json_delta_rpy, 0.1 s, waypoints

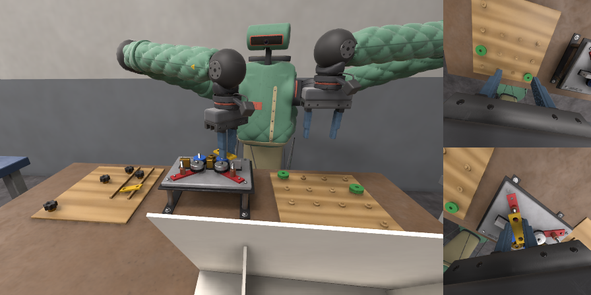R 795 -64 149, 0 0 -100, 83 -55 0, 21. L 707 175 188, 0 0 -100, 14 -99 0, 60. Camera 1300 45 376, -90 -22 -38, -23 97 -1

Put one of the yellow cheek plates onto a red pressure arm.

{"right": {"position": {"x": -0.2, "y": 5.0, "z": -3.9}, "rotation": {"roll": 0.1, "pitch": 0.0, "yaw": 0.1}, "grip": 0.00}, "left": {"position": {"x": 0.2, "y": -0.6, "z": 0.0}, "rotation": {"roll": -0.1, "pitch": 0.0, "yaw": 0.0}}}
